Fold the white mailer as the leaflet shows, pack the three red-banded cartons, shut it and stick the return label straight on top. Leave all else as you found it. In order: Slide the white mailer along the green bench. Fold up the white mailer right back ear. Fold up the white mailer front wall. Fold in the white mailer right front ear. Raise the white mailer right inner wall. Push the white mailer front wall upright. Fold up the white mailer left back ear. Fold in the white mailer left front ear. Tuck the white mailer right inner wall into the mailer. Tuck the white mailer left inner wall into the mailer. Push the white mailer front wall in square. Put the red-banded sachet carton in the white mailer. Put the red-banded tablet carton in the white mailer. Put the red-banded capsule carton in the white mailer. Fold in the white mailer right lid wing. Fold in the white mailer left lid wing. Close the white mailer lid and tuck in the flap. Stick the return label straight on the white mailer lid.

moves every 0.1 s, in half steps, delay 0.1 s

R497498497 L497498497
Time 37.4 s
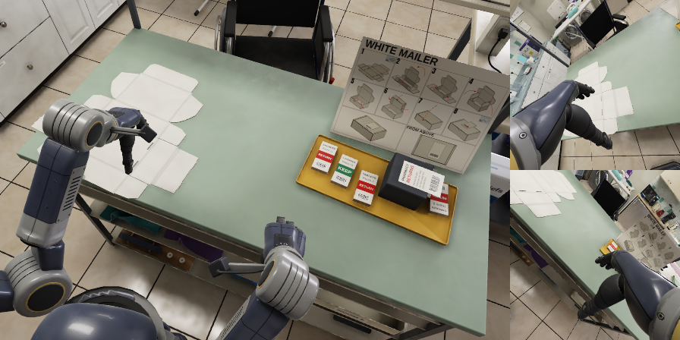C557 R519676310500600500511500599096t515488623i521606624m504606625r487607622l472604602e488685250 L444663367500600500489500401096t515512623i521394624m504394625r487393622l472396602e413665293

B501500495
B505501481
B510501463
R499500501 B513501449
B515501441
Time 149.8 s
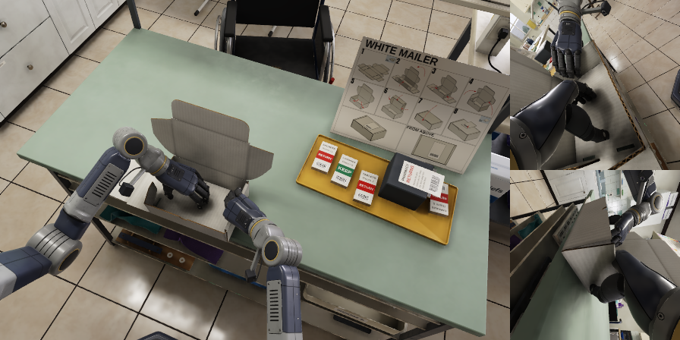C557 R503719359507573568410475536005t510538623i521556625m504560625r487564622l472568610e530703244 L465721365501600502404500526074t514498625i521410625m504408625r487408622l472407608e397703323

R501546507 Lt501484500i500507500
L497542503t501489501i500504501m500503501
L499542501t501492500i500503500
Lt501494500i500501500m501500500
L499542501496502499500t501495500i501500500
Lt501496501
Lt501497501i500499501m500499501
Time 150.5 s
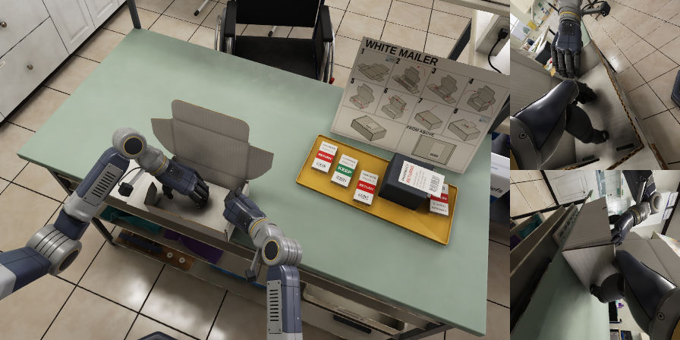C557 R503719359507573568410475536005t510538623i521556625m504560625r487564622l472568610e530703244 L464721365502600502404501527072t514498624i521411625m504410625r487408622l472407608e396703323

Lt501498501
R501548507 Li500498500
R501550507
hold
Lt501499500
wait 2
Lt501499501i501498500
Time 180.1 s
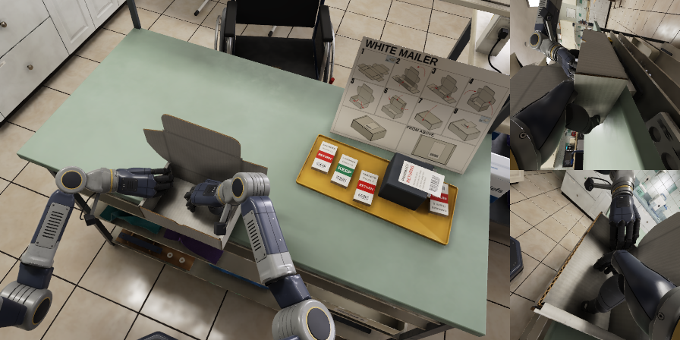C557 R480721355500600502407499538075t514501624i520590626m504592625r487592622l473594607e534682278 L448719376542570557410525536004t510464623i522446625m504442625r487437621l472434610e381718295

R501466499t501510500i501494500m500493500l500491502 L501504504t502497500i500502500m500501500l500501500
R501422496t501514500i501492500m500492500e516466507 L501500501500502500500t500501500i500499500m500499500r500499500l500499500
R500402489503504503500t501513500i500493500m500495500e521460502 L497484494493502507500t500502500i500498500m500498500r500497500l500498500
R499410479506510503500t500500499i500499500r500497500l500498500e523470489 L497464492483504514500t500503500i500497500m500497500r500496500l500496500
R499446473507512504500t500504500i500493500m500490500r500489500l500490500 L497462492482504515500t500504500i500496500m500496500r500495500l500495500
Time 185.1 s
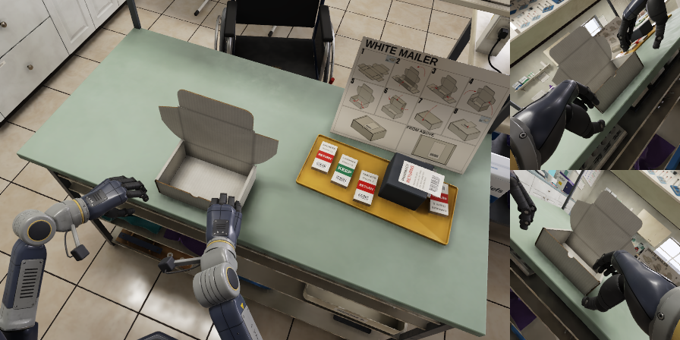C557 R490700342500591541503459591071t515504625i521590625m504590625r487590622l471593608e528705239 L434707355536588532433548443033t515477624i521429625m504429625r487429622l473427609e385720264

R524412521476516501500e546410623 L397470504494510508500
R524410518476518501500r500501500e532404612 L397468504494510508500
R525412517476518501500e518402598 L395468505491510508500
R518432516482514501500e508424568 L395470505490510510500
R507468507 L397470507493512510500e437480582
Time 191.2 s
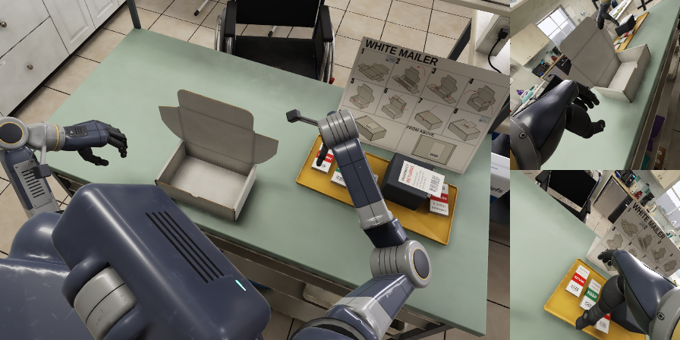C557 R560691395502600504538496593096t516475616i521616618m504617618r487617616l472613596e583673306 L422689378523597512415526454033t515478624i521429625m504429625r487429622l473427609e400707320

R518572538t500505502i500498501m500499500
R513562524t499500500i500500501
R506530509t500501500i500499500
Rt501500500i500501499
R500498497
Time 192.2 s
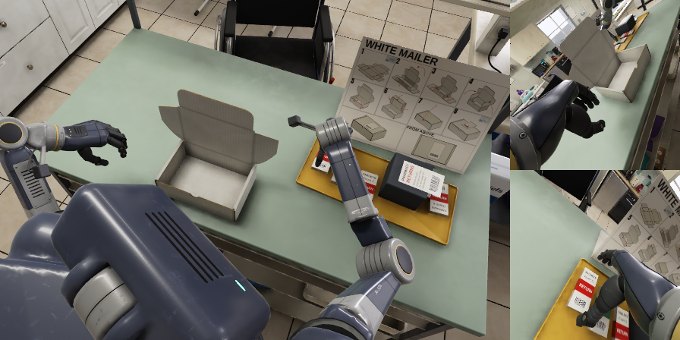C557 R564711405502600503540496592096t515479617i521616618m504616619r487617616l472613596e578680307 L422689378523597512415526454033t515478624i521429625m504429625r487429622l473427609e400707320

R501544499
hold
R500502497
hold
R500498497t500506504i500492505m500493504r500492505l500493505
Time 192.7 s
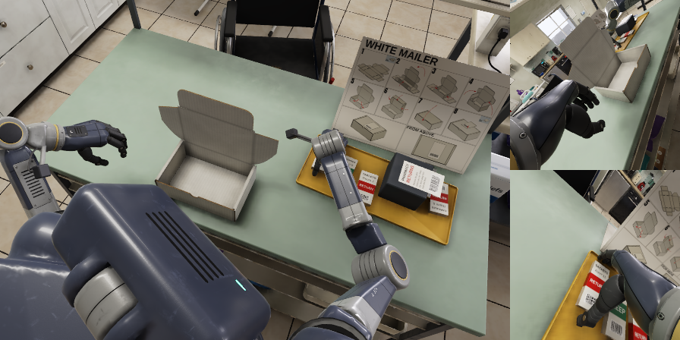C557 R564721405502600503540496592096t515479617i521616618m504616619r487617616l472613596e577683305 L422689378523597512415526454033t515478624i521429625m504429625r487429622l473427609e400707320

Rt500511506i500488507m500489506r500488506l500489507
Ri500485506m500489505r500487504l500491506
Rt500511504i500492503m500489502r500489502l500492505
Rt500503501i500499501m500501500r500496500l500497502
Rt500509502i500498500m500503499
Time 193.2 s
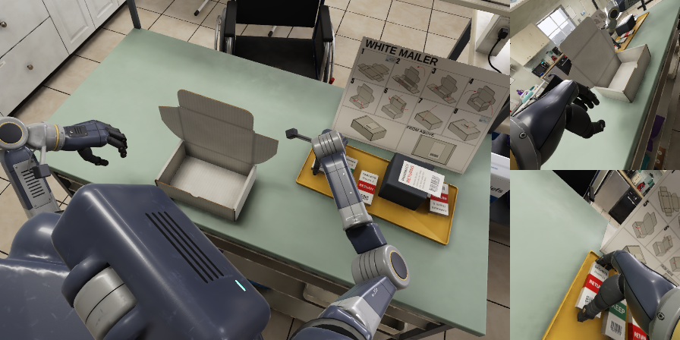C557 R564721405502600504540496592096t515484622i521604625m504603625r487603621l472602603e577683305 L422689378523597512415526454033t515478624i521429625m504429625r487429622l473427609e400707320

Rt500514503i500495501m500501500
Rt500515503r500497501
Rt500512503i500494502
Ri500493502
hold
hold
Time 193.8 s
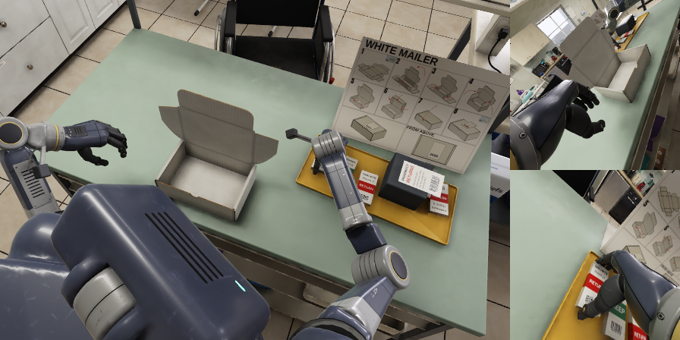C557 R564721405502600504540496592096t515487622i521605624m504604625r487603621l472599605e577683305 L422689378523597512415526454033t515478624i521429625m504429625r487429622l473427609e400707320

R503480497
R504454499
R503422497t500513503i500497501
R497402492t500513503i500494500m500493501l500499500e513456518
R492396477500498500500i500496499e518456510
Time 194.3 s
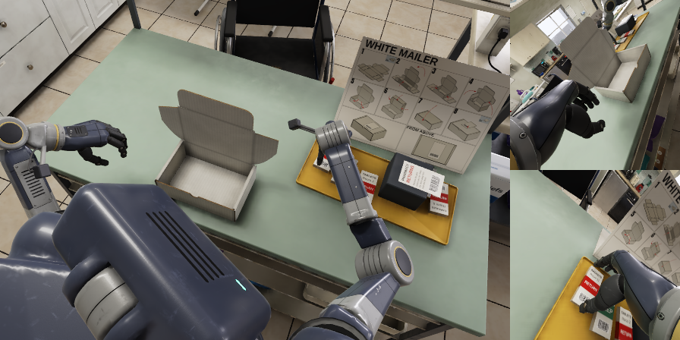C557 R564709405502600504540496592087t515498625i521596627m504604625r487600622l472599605e578680306 L422689378523597512415526454033t515478624i521429625m504429625r487429622l473427609e400707320

R489420472499496501500t500495499i500505498m500496500l500501500
R493462482499496501500i500507497
R500492494t500496499i500507499
Rt500497499
Ri501500500
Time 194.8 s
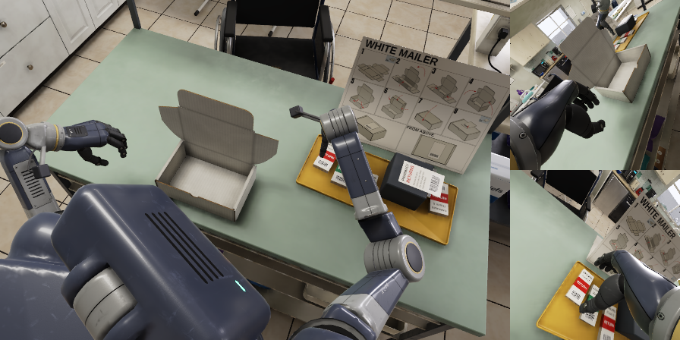C557 R562696401501600503538497592087t515497625i521599626m504598625r487600622l472599605e581674307 L422689378523597512415526454033t515478624i521429625m504429625r487429622l473427609e400707320

Ri500499500
R501500499t500493499i500506499m500507500r500506499l500505497
R504510501500504500500t500485494i500515494m500515496r500515495l500509494
R507520504500508500500t500484493i500515493m500516494l499513491
R508524506500510500500t499490495m500510495r500510495
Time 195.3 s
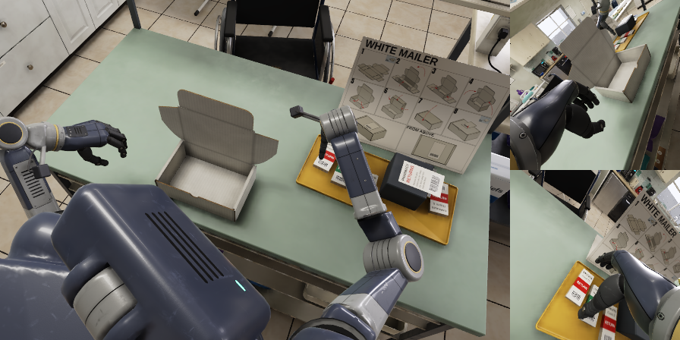C557 R563697402501600503540497592096t515485621i521609622m504609623r487610619l472606601e581674308 L422689378523597512415526454033t515478624i521429625m504429625r487429622l473427609e400707320

R508522506501508499500t501496498
R508520506501508499500r500502499
R508520506500510500500t505498500
R508522506501510501500t503499499
R507520504501508501500t498500499
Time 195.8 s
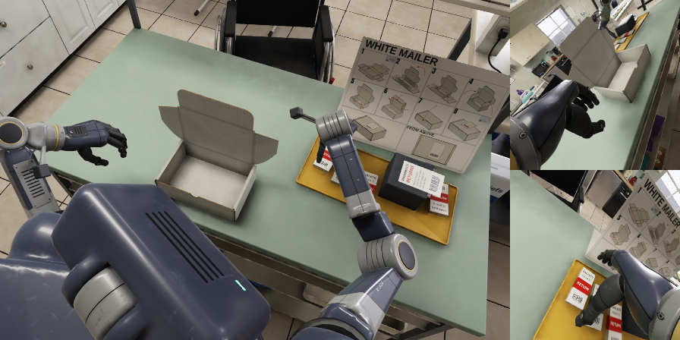C557 R565704404502600503548497588096t518477618i521615619m504616620r487617616l471613596e579676308 L422689378523597512415526454033t515478624i521429625m504429625r487429622l473427609e400707320

R504510501
hold
hold
R500536497
R500572497
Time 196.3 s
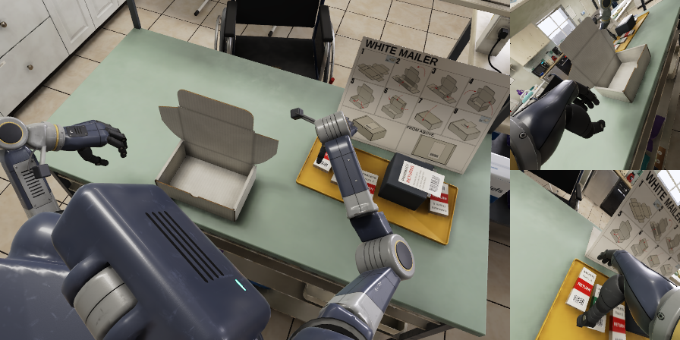C557 R566707405502600503550496586096t515478617i521615619m504616620r487617616l471613596e578677309 L422689378523597512415526454033t515478624i521429625m504429625r487429622l473427609e400707320

R500574497e493526487
R500554497
R503528497
R500508497
hold
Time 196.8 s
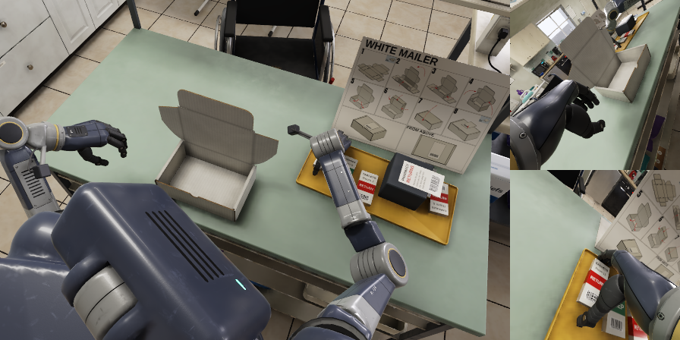C557 R566722405502600503550497586096t515478617i521615619m504616620r487617616l471613596e576683306 L422689378523597512415526454033t515478624i521429625m504429625r487429622l473427609e400707320

Rt500504503i500495503m500496503r500495503l500495504
Rt500511506i500488506m500488505r500488506l501489508
Ri500488506m500488505r500488505l501489508
Rt500512504i500489504m500488503r500488502l501491506
Rt501504501i500501499m500503499r500498500l500499501
Rt500509503i500500499m500504499
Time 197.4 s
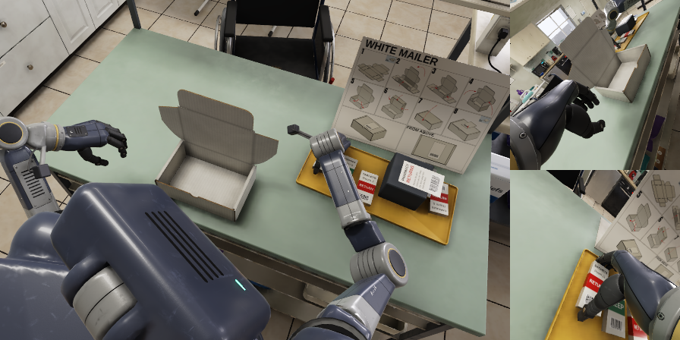C557 R566721405501600503550497586096t515485622i521605624m504604625r487604621l472601604e576683306 L422689378523597512415526454033t515478624i521429625m504429625r487429622l473427609e400707320

Rt500514503i500498500m500502499
Rt499514503i500495502m500499500r501498501
Rt499512502r501496501
Rt499513503i500490504m500495502r501494502l500498501
Rt499514504i500489504m500494502
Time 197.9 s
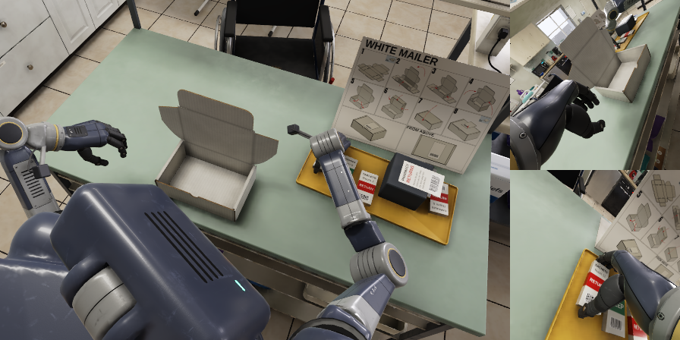C557 R566721405501600503550497586096t515489623i521607623m504607624r487606621l472602604e576683306 L422689378523597512415526454033t515478624i521429625m504429625r487429622l473427609e400707320

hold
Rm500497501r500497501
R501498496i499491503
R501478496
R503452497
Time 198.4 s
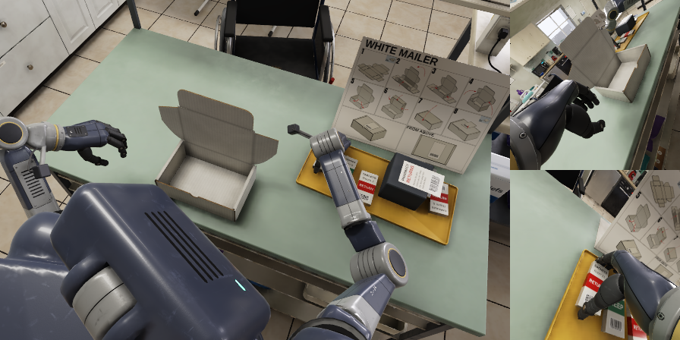C557 R566721405501600503550496586096t515488623i521606624m504605626r487605622l473598606e576683306 L422689378523597512415526454033t515478624i521429625m504429625r487429622l473427609e400707320

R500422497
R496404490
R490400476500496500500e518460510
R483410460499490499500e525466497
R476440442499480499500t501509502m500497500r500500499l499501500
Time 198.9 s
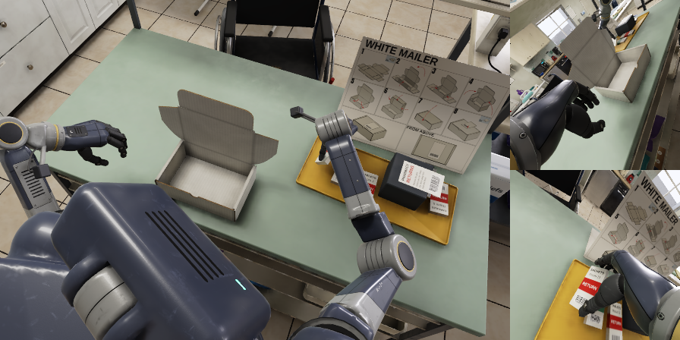C557 R565700403502600503549496587088t514497626i521598627m504603626r487603622l473598605e579675308 L422689378523597512415526454033t515478624i521429625m504429625r487429622l473427609e400707320

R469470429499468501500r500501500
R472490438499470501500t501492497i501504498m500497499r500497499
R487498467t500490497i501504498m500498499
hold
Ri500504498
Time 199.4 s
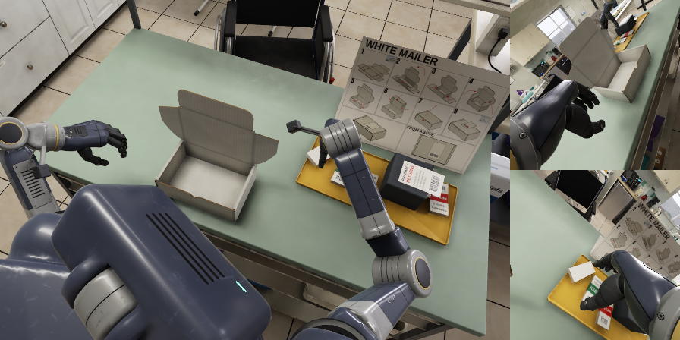C557 R559692389501600504531496595083t515499625i521595627m504599625r488600622l472599605e585677301 L422689378523597512415526454033t515478624i521429625m504429625r487429622l473427609e400707320

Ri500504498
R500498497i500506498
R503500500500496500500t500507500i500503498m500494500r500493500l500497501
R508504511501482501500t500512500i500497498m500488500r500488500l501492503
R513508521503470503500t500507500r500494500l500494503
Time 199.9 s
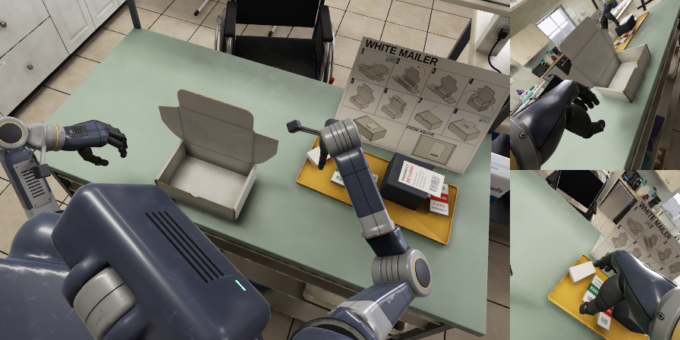C557 R559692390501600503530497595084t515497624i521595627m504597625r488597621l472598606e585677301 L422689378523597512415526454033t515478624i521429625m504429625r487429622l473427609e400707320

R511508526504466504500t500505500i500496498m500495500r500495500l500496502
R511508526504466504500t500501500i500501499l500496501
R514508526504466501500t501507500m500498500
R514508526504466501500t500502500i500495500m500499500
R513508524504466504500t500503500i500497500m500499500
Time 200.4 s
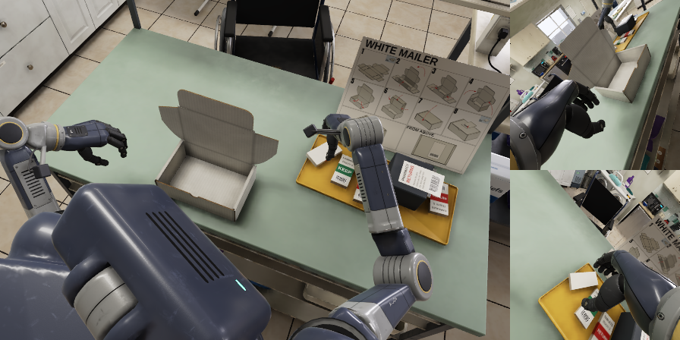C557 R562694397497600505499495600068t515507624i521592625m504587625r488588621l473589609e586677301 L422689378523597512415526454033t515478624i521429625m504429625r487429622l473427609e400707320

R513508524504466504500t500498500i500495500
R513508527504466501500
R513510527504466501500
R513512524504466501500
R513518521506466503500
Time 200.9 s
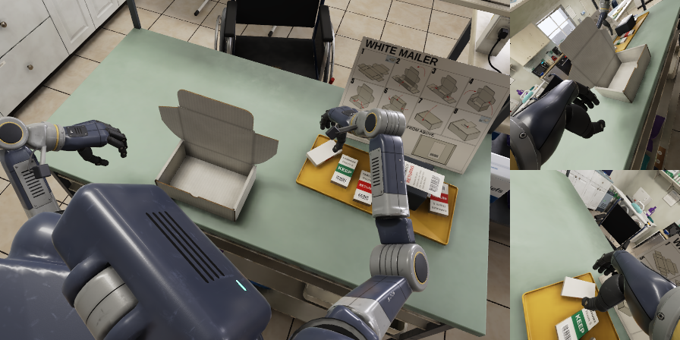C557 R565697405493600507467491594064t515508624i521586625m504586625r488587621l473589609e583674305 L422689378523597512415526454033t515478624i521429625m504429625r487429622l473427609e400707320

R508532514504466504500
R504540507503470503500
R503526503503484500500
hold
hold
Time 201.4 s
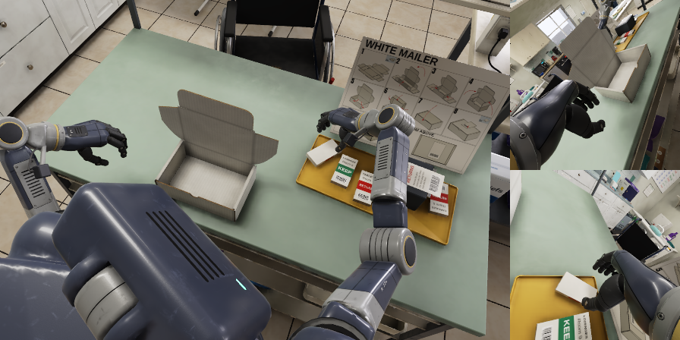C557 R567705410488599507444488582064t515507624i521586625m504586625r488587621l473589609e578671312 L422689378523597512415526454033t515478624i521429625m504429625r487429622l473427609e400707320

hold
R500498497500500500500
R500510497
R499544493497500497500
R497570492496500496500e494516500
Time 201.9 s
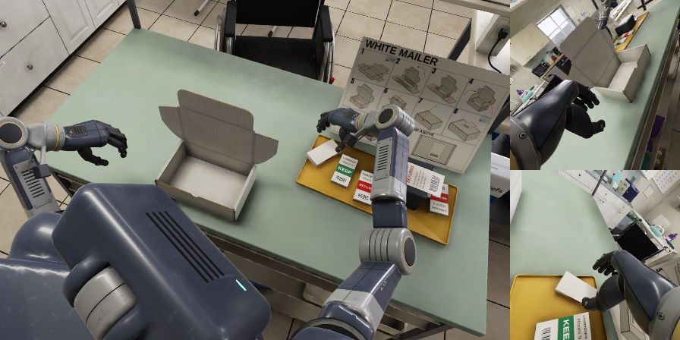C557 R567706409488599507443487582064t515507624i521586625m504586625r488587621l473589609e578671311 L422689378523597512415526454033t515478624i521429625m504429625r487429622l473427609e400707320

R499568493e492516503
R501548496499500499500
R499524496
hold
hold
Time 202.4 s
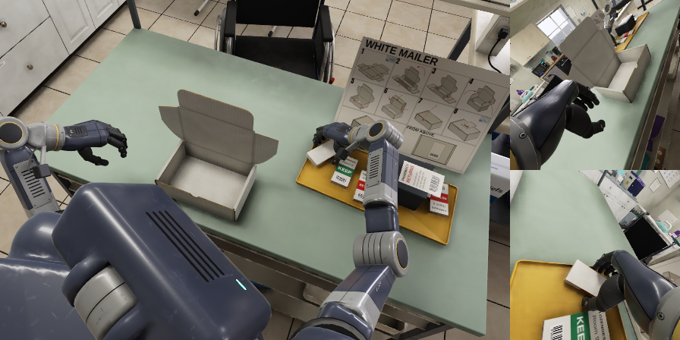C557 R567720409491599505443491582064t515507624i521586625m504586625r488587621l473589609e576675311 L422689378523597512415526454033t515478624i521429625m504429625r487429622l473427609e400707320

Rt500506500i501494500m500494500r500494500l500492500
Rt500512500i501488500m500488500r500488500l500487500
Rt500512500m500488500r500488500l500493500
Rt500505500i500498500m500499500r500495500l500497500
Rt501511499i499498500m500500499r500498500l500499500
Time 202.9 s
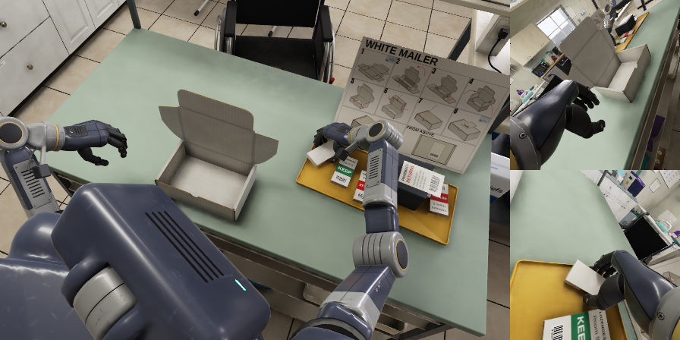C557 R567720408491599505443491582047t515515625i521577625m504577625r488577621l473578609e576676311 L422689378523597512415526454033t515478624i521429625m504429625r487429622l473427609e400707320

Rt501518497i499494499m500498499
Rt501516497i500492499
Rt500517497i500489498m500494499r500497500l500497500
hold
Rl500497500
hold
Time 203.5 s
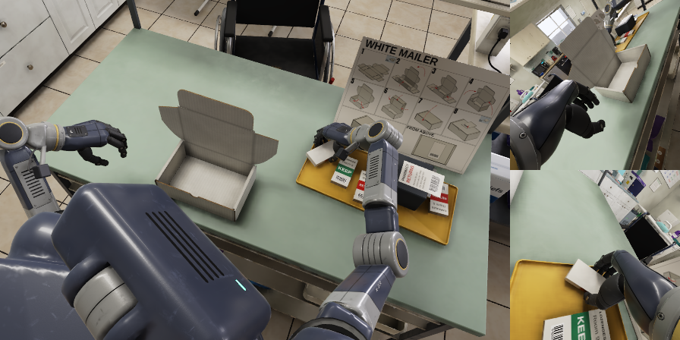C557 R567720408491599504443491582045t516517624i521577625m504577625r487576622l473574609e576676311 L422689378523597512415526454033t515478624i521429625m504429625r487429622l473427609e400707320

R500492497
R500474497
R501446499
R500416497
R496398487
R489396472500502500500e530474487
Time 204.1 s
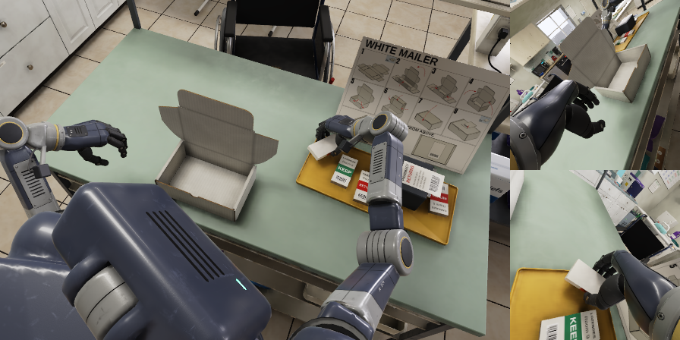C557 R566709409491599505443491582045t516517624i521577625m504577625r487576622l473574609e578672311 L422689378523597512415526454033t515478624i521429625m504429625r487429622l473427609e400707320

R482412453499506501500
R471446431499512501500
R461476412499516499500t499517497r501497499
R455494404497520500500
R452498401497522500500e519546436
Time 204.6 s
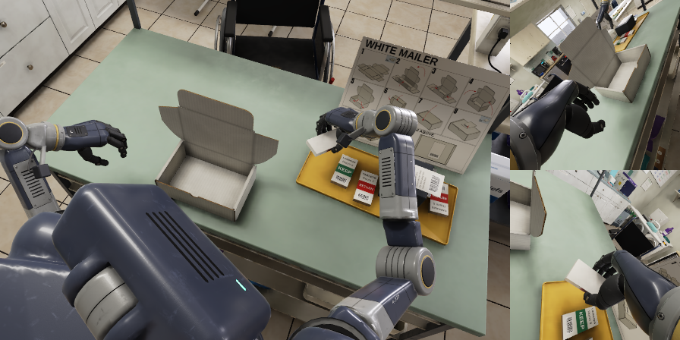C557 R560690394492600505450492586045t516517624i521577625m504577625r487576622l473574609e587675301 L422689378523597512415526454033t515478624i521429625m504429625r487429622l473427609e400707320

R451502399497522500500e514540441
R451502399497520500500
R451502399497520500500
R448500402496522499500
R434502416496528499500
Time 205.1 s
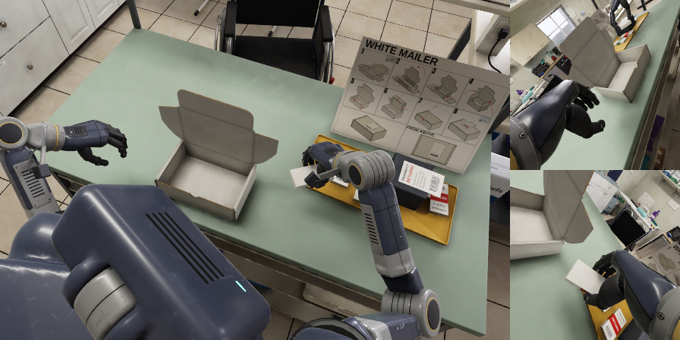C557 R547690366494600505469493595045t515517624i521577625m504577625r488576621l473574609e590687285 L422689378523597512415526454033t515478624i521429625m504429625r487429622l473427609e400707320

R417504439496532499500e483504525
R403506476496532499500e473484569
R397506512496532499500e453472603
R397506535496532499500e432468613
R399506546496532499500e419466606
